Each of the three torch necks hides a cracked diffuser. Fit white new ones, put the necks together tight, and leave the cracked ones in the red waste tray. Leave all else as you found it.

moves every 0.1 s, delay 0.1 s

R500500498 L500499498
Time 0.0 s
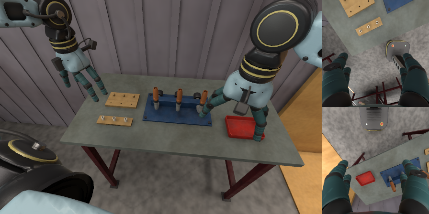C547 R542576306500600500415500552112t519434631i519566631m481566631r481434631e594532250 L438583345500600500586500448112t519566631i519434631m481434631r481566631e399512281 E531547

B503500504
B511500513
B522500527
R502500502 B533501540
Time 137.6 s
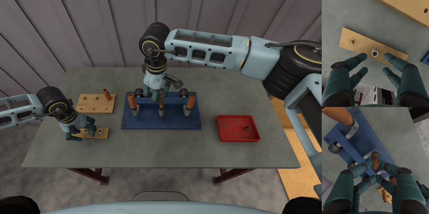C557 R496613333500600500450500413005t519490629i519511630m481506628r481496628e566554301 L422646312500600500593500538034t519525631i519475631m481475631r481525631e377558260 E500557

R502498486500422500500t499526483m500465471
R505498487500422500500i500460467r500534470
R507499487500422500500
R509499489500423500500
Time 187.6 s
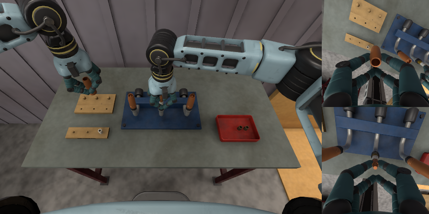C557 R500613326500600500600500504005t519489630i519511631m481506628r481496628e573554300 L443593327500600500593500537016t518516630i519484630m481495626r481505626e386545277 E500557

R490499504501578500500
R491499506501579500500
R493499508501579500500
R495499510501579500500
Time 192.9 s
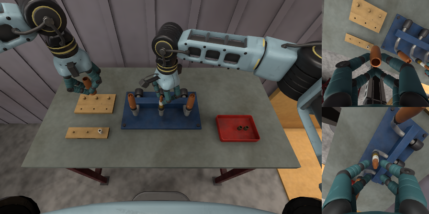C557 R504613333500600500448500585020t519482631i519517631m481518631r481482631e573554300 L443593327500600500593500537016t518516630i519484630m481495626r481505626e386545277 E500557

Rt500505500i500494500m500496500r500505500
R501500499500501500500
R502500498500503500500t500505500m500496500r500505500
R502500498500507500500t500505500i500496500m500496500r500505500
R503499496500518500500i500499500m500496500
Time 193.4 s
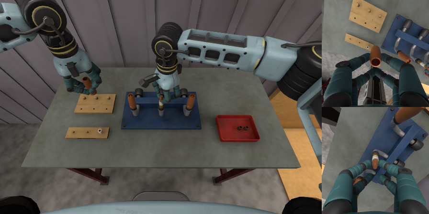C557 R504613333500600500448500586011t519486631i519513631m481514631r481487631e573554300 L443593327500600500593500537016t518516630i519484630m481495626r481505626e386545276 E500557

R503499494500532500500t500505498i500490496m500493497r500508497
R503500491501550500500t500516491i500473485m500477487r500524486
R502500489501564500500t500525485i500462473m500467477r500534476
R500499487500573500500t500522487i500465477m500474482r500526481e504498499
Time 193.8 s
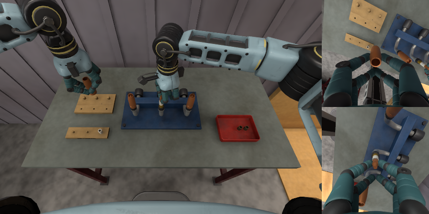C557 R504613332500600500475500597007t519489631i519511631m481507628r481495629e574554300 L443593327500600500593500537016t518516630i519484630m481495626r481505626e386545277 E500557

R498499487500577500500t500524486i500464475m500473481r500527480
R495499488500578500500t500525485i500463473m500471479r500529478
R493499489500578500500i500462472m500470478r500530477
R491499491500579500500
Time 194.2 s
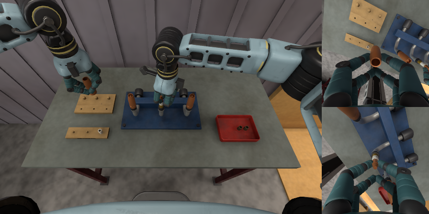C557 R504613328500600500552500585005t519489630i519511631m481506628r481496628e575554300 L443593327500600500593500537016t518516630i519484630m481495626r481505626e386545277 E500557

R490499493500579500500
R489499496500579500500
R489499498501579500500
R489499501501579500500
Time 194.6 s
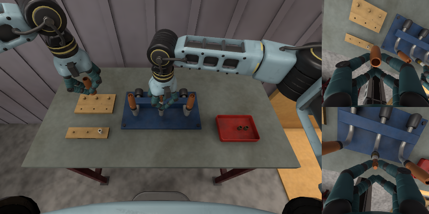C557 R501614326500600500599500516005t519489630i519511631m481506628r481496628e573554300 L443593327500600500593500537016t518516630i519484630m481495626r481505626e386545277 E500557

R490499504501579500500
R491499506500579500500
R493499508500579500500
R495499510501579500500
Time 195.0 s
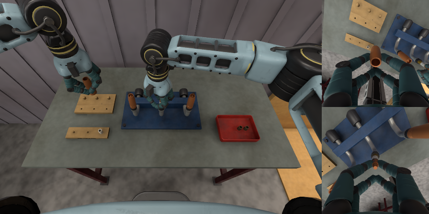C557 R497614327500600500577499436005t519490630i519511631m481506628r481496628e569555301 L443593327500600500593500537016t518516630i519484630m481495626r481505626e386545277 E500557

R498499511501578500500 L502499499
R500499511501578500500
R503499511501578500500
R506499510501579500500
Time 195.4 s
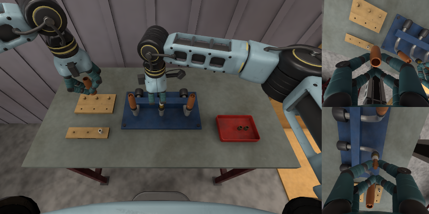C557 R495614331500600500502500400005t519490630i519511631m481506628r481496628e567556301 L443593327500600500593500537016t518516630i519484630m481495626r481505626e386545277 E500557

R508499509501579500500
R510499508500579500500
R512499506500578500500
R512499503500574500500
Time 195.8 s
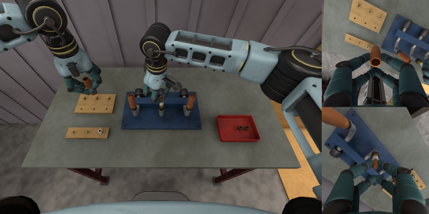C557 R497614334500600500426500433005t519490630i519511631m481506628r481496628e567557301 L443593327500600500593500537016t518516630i519484630m481495626r481505626e386545276 E500557

R512498501500566500500
R509498500500546500500
R506498499500526500500t500525485i500461471
hold
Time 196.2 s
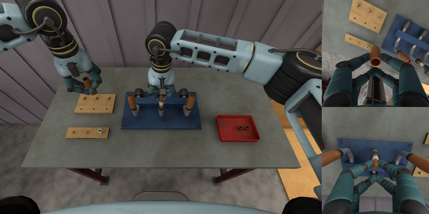C557 R500614335500600500400500500005t519490630i519511631m481506628r481496628e569558301 L443593327500600500593500537016t518516630i519484630m481495626r481505626e386545276 E500557

hold
hold
hold
R501499499500499500500t500519490i500469480m500476485r500524484
R501499499500496500500t500507497i500488495m500491496r500509496
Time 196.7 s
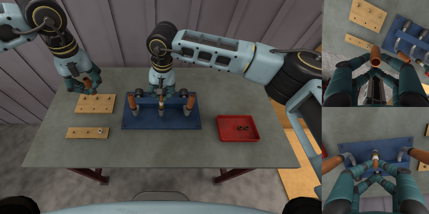C557 R501614335500600500400500510005t519490630i519511631m481506628r481496628e570558301 L443593327500600500593500537016t518516630i519484630m481495626r481505626e386545276 E500557

R499499499500484500500t500499500i500501500m500501500r500499500
R496499498500469500500t500497500i500503500m500503500r500497500
R493499497500451500500t500495500i500504500m500504500r500496500
R491499495500437500500
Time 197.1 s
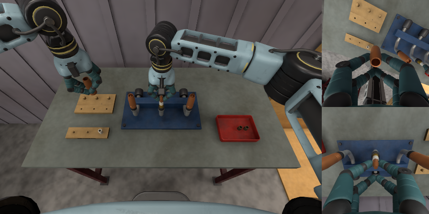C557 R500614335500600500400500496010t519488630i519513631m481508628r481494629e569558301 L443593327500600500593500537016t518516630i519484630m481495626r481505626e386545277 E500557

R491499493500428500500t500498500
R492499491500424500500i500502500m500503501r500495501
R493499489500422500500t500499501m500505502r500493502
R495499488500422500500m500506502r500493502
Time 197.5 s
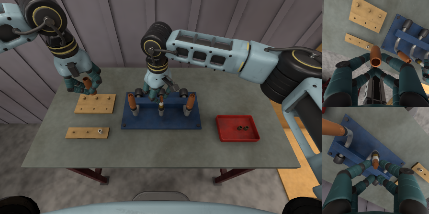C557 R497613334500600500427500431016t519484630i519516631m481511628r481491629e566557301 L443593327500600500593500537016t518516630i519484630m481495626r481505626e386545277 E500557

R498500487500422500500t500498501i500501500m500505502r500494502
R501500486500422500500t500499500
R504500487500422501500m500502501
R506499487500422501500
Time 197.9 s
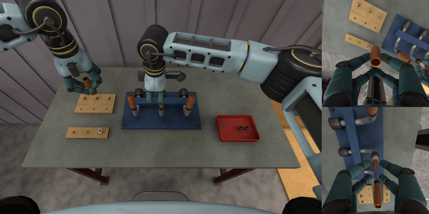C557 R495614330500600500504500400019t519483631i519517631m481516631r481484631e566556301 L443593327500600500593500537016t518516630i519484630m481495626r481505626e386545277 E500557

R508499489500422500500
R510499490500422500500m500501500
R511499492500422500500
R512499495500422500500 Lt500471484i499543467
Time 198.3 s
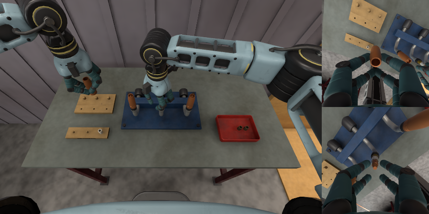C557 R497613327500600500578500437019t519482631i519517631m481517631r481483631e569556301 L443593327500600500593500537016t518516630i519484630m481495626r481505626e386545277 E500557

R513499497500422500500
R514500500500422500500
R513500502500422500500
R512500505499422500500
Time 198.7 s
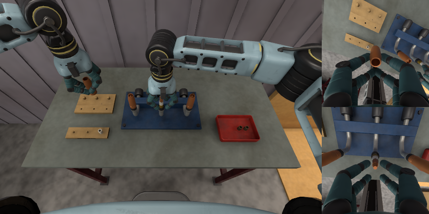C557 R501613326500600500599500517019t519482631i519517631m481518631r481483631e573555300 L443593327500600500593500537016t518516630i519484630m481495626r481505626e386545277 E500557

R510499507499421500500
R509499509500421500500
R506499510500422500500
R504500510500423500500
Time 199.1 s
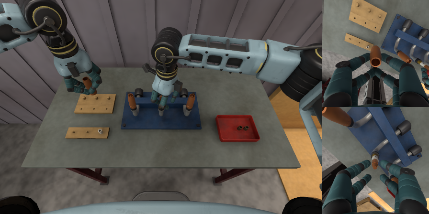C557 R504613328500600500552500585019t519482631i519518631m481518631r481483631e575554300 L443593327500600500593500537016t518516630i519484630m481495626r481505626e386545277 E500557

R501500510500427500500
R499500509500434500500
R499499506500453500500
R500499503
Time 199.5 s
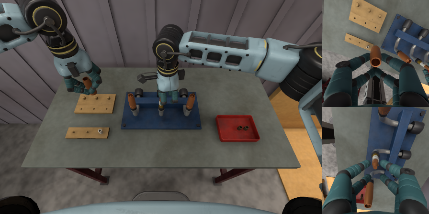C557 R504614332500600500474500597019t519482631i519517631m481518631r481483631e574554300 L443593327500600500593500537016t518516630i519484630m481495626r481505626e386545277 E500557

hold
hold
hold
hold
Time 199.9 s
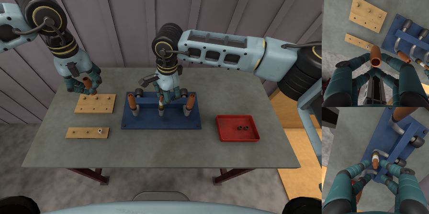C557 R504613333501600500453500588019t519482631i519517631m481518631r481483631e573554300 L443593327500600500593500537016t518516630i519484630m481495626r481505626e386545277 E500557

Rt500505500i500495500m500495500r500505500
R501500499500501501500
R501499498500502501500t500505500i500495500m500495500r500505500
R501499498500506500500t500505500i500495500m500495500r500505500
R502499496500518500500t500506497i500490496m500491496r500509496
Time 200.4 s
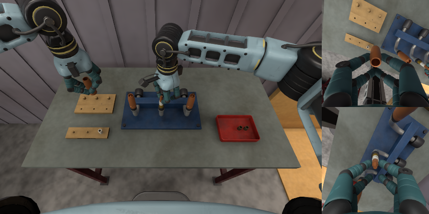C557 R504614333500600500454500589011t519487631i519513631m481514631r481487631e574554300 L443593327500600500593500537016t518516630i519484630m481495626r481505626e386545277 E500557

R503500494500532500500t500517491i500473485m500475486r500526485
R502500491500550500500t500526483i500461471m500464473r500536472
R501499488500564500500t500525485i500463473m500470478r500530477e504498499
R499499487500573500500t500526484i500461470m500468475r500532475
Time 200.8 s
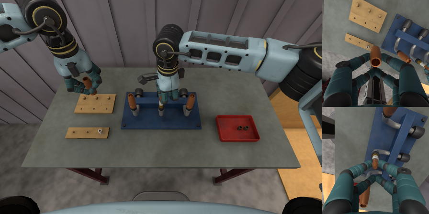C557 R505614331500600500480500598006t519489630i519511631m481505628r481495628e574554300 L443593327500600500593500537016t518516630i519484630m481495626r481505626e386545277 E500557

R497498487500577500500t500527483i500460468m500467473r500533473
R495498488500579500500i500459467r500533472
R493498490500580500500t500527482m500467472
R491499492500580500500
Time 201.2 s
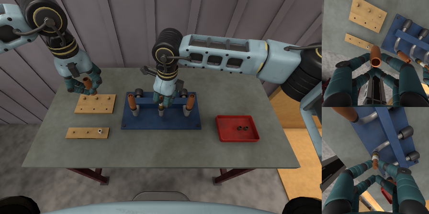C557 R504614328500600500557500582005t519490630i519511630m481505628r481496628e575554300 L443593327500600500593500537016t518516630i519484630m481495626r481505626e386545277 E500557

R489499494501580500500
R489499497501579500500
R489498500500579500500
R489498503500579500500
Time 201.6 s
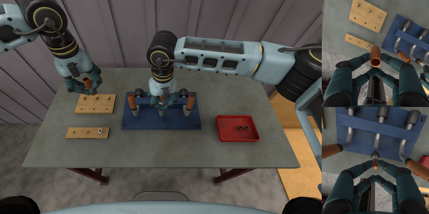C557 R500614326500600500600500509005t519490629i519511630m481505628r481496628e573555301 L443593327500600500593500537016t518516630i519484630m481495626r481505626e386545277 E500557

R490498505500580500500
R492498507501580500500
R494498509501579500500
R496498509501574500500
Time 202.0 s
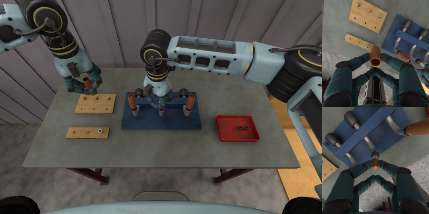C557 R497614327500600499572499430005t518490629i519511630m481505628r481496628e569556301 L443594327500600500593500537016t518516630i519484630m481495626r481505626e386545277 E500557

R498498509501567500500
R500498506501547500500
hold
hold
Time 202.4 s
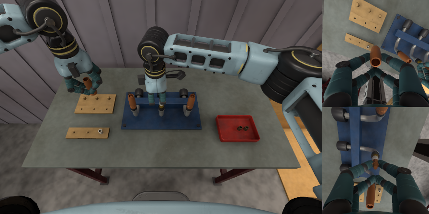C557 R495614330500600500506500400005t518490629i519511630m481505628r481496628e567557301 L443593327500600500593500537016t518516630i519484630m481495626r481505626e386545277 E500557

hold
R501498499500501500500
hold
hold
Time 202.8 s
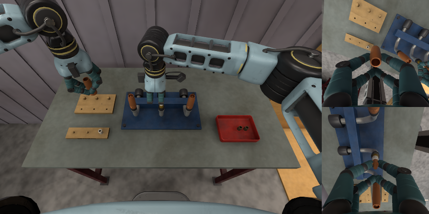C557 R495614331500600500497500400005t519490629i519511630m481505628r481496628e566557301 L443593327500600500593500537016t518516630i519484630m481495626r481505626e386545276 E500557

hold
R501498499501504500500t500526484i500459466
R502498502501517500500
R502498504500533500500
R503498506500545500500
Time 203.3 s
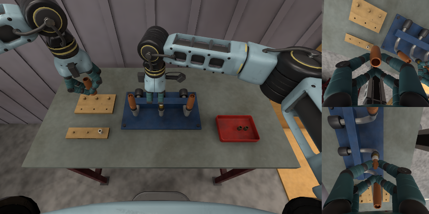C557 R495614331500600500492500400005t519490629i519511630m481505628r481496628e566557301 L443593327500600500593500537016t518516630i519484630m481495626r481505626e386545276 E500557

R504498507500550499500
R505498506500550499500
R506498505500549499500
R507498504500546500500
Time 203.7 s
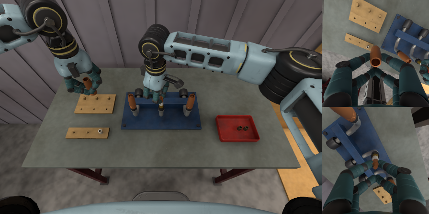C557 R496614333500600500445500417005t518490629i519511630m481505628r481496628e566558301 L443593327500600500593500537016t518516630i519484630m481495626r481505626e386545276 E500557

R507498503501543500500
R506498502501538500500
R506498501500533500500
R504498501500523500500
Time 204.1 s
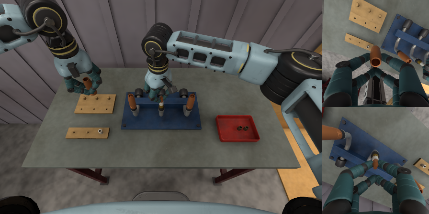C557 R498614335500600500413500452005t518490629i519511630m481505628r481496628e567558301 L443593327500600500593500537016t518516630i519484630m481495626r481505626e386545276 E500557

R503498500
hold
hold
hold
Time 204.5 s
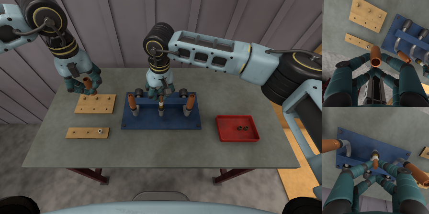C557 R498614335500600500405500470005t518490629i519511630m481505628r481496628e568558301 L443593327500600500593500537016t518516630i519484630m481495626r481505626e386545277 E500557

hold
R501498499500498500500t501514493i499476486m500481488r500519488
R500498499500495500500t500499500i500499500m500499500r500499500
R500498499500493500500t500498500i500502500m500502500r500498500
R500497499500493499500t500496500i500504500m500504500r500496500
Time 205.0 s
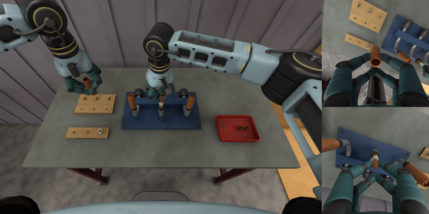C557 R498614335500600500406500467008t518488630i519512631m481506628r481494628e568558301 L443593327500600500593500537016t518516630i519484630m481495626r481505626e386545277 E500557

R500489499500495499500t500490500i500511499m500512501r500488501
R502480498t501488501i500512500m500513502r500486502 L503499499
R509466498500498500500t501492501i500509500m500513502r500487502 L512499499
R519459498r500492502 L524498498501498500500
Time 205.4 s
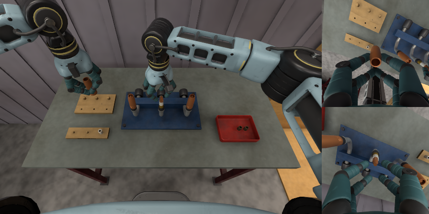C557 R498610335500600500407500462028t518478630i519522631m481517629r481483629e567557301 L443594327500600500593500537016t518516630i519484630m481495626r481505626e386545277 E500557

R537466498500498500500i500501500m500505501r500495501 L543498498501497500500
R553479499500498500500m500503501 L560498499501496500500
R565491499499497500500 L571498499500495500500
R571497499499497500500 L576498499500495500500e549492539
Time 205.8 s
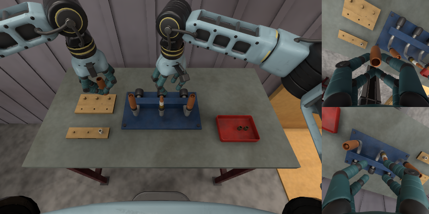C557 R509601335500600501408500460032t519476631i519524631m481523631r481477631e576553300 L457593327500600500592500540016t518516630i519484630m481495626r481505626e392545283 E500557

R572499498499497500500 L577498498501495500500
R571500497e552497473 L577498498501495500500
R571500497500497499500 L577498497501495499500
R571500497500497499500 L575499498501495499500
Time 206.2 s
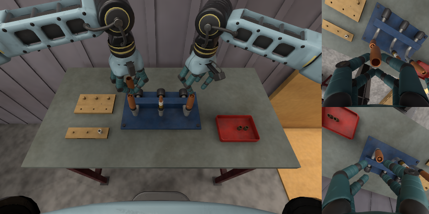C557 R531600335499600500409500458032t519476631i519524631m481523631r481477631e592552292 L480593327499600500589501545016t518516630i519484630m481495626r481505626e407542295 E500557

R571500498499497499500 L564504498501495499500
R571500498499497500500 L550512498
R570500498499497500500 L531518498
R569499498500497499500 L514519499501499499500
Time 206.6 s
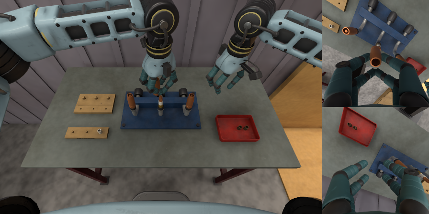C557 R553600334499600500411499455032t519476631i519524631m481523631r481477631e606551282 L499594326499600500587500549016t518516630i519484630m481495626r481505626e425541301 E500557

R568499498 L504514499
R565499498500498499500
R556499498500498499500
R543499498
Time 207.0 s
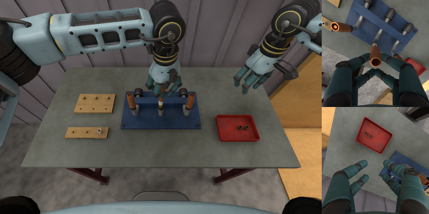C557 R575600334499600500412499452032t519476631i519524631m481523631r481477631e615551271 L502599326500600501587499550016t518516630i519484630m481495626r481505626e429543302 E500557

R527499498500499499500
hold
hold
hold
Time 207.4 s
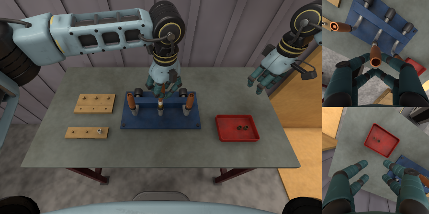C557 R584600334500600500413500451032t519476631i519524631m481523631r481477631e618551266 L502599326500600501587499550016t518516630i519484630m481495626r481505626e428544302 E500557

hold
hold
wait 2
R498499499 L497500499
R497499499
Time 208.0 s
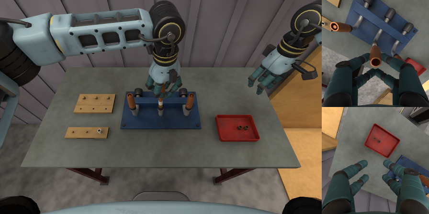C557 R584600334500600500413500451032t519476631i519524631m481523631r481477631e618551265 L502599326500600501587499550016t518516630i519484630m481495626r481505626e429544302 E500557

R497499499
hold
hold
hold
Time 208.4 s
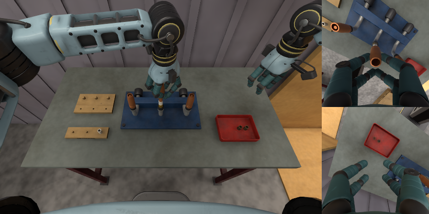C557 R583600334500600500413500451032t519476631i519524631m481523631r481477631e618551266 L502599326500600501587499550016t518516630i519484630m481495626r481505626e428544302 E500557

L498502498
L498505498
L498509499
L498512499
L498513499500502499500
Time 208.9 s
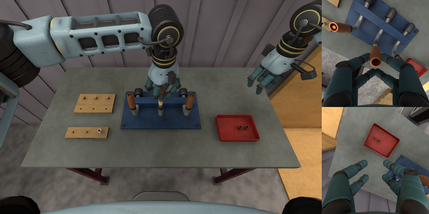C557 R583600334500600500413500451032t519476631i519524631m481523631r481477631e618551266 L501601326500600501587499550016t518516630i519484630m481495626r481505626e428544302 E500557

L498511498500505499500
L497508498500510500500
L497505497501516500500
L496504498501519500500
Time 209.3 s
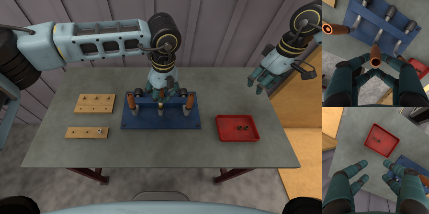C557 R583600334500600500413500451032t519476631i519524631m481523631r481477631e618551266 L501605326501600501590499544016t518516630i519484630m481495626r481505626e428546302 E500557

L496503498500521500500
L495504498500520500500
L495505498500518500500
L496508498500514500500
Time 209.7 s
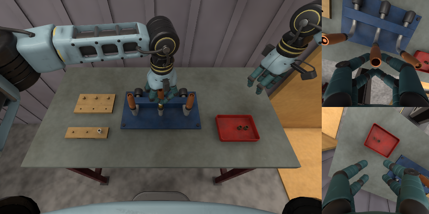C557 R583600334500600500413500451032t519476631i519524631m481523631r481477631e618551266 L500606326501600501597499524016t518516630i519484630m481495626r481505626e427547302 E500557

L497511499500510500500
L498513499500505500500
L499514499500500500500
L500512499501494500500
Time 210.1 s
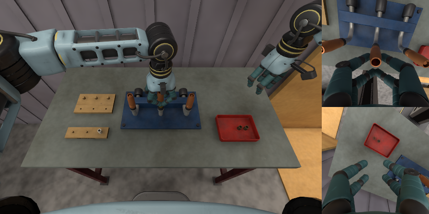C557 R583600334500600500413500451032t519476631i519524631m481523631r481477631e618551266 L499610326501600500599499513016t518516630i519484630m481495626r481505626e426549302 E500557

L501510499501489500500
L502509499500484500500
L502509499500479500500
L502509500500477499500
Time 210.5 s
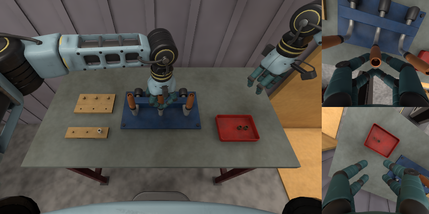C557 R583600334500600500413500451032t519476631i519524631m481523631r481477631e618551266 L500613326501600501597499525016t518516630i519484630m481495626r481505626e427550303 E500557

L502509500500477500500
L502509500500480500500
L501508500499484500500e505500501
L500507500499489500500e502500500
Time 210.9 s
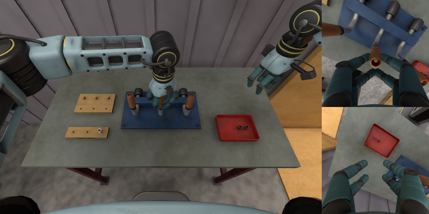C557 R583600334500600500413500451032t519476631i519524631m481523631r481477631e618551266 L501614327500600502588499547016t518516630i519484630m481495626r481505626e428551303 E500557

hold
hold
hold
hold
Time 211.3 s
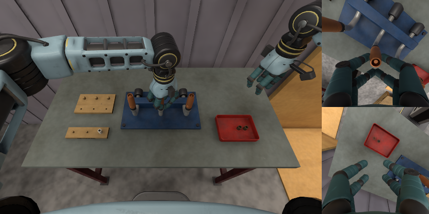C557 R583600334500600500413500451032t519476631i519524631m481523631r481477631e618552266 L502615327500600502585499553016t518516630i519484630m481495626r481505626e429551303 E500557

L498501498499502499500
L498499498499505499500
L498497498499506499500
L498496498499505500500
hold
